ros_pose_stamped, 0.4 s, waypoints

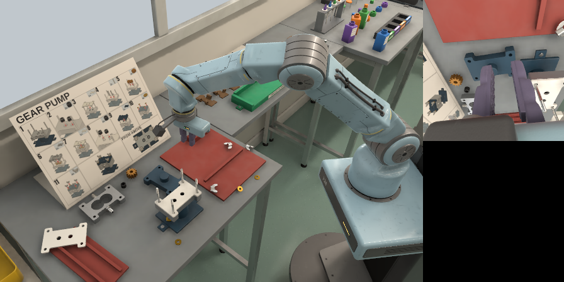R 621 -130 138, 1 0 -100, -76 65 0, 19. Base. Camera 641 688 884, -9 -73 -68, -99 12 0
pose: {position: {x: 0.6206, y: -0.1304, z: 0.1376}, orientation: {x: -0.417, y: 0.909, z: -0.001, w: 0.003}}
gripper: {position: 0.0189}
base: {forward: 0.0000, left: 0.0000, turn_left: 0.000}

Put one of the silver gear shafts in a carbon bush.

pose: {position: {x: 0.5677, y: -0.2806, z: 0.0954}, orientation: {x: -0.472, y: 0.881, z: 0.002, w: 0.000}}
base: {forward: -0.0001, left: 0.0000, turn_left: 0.000}
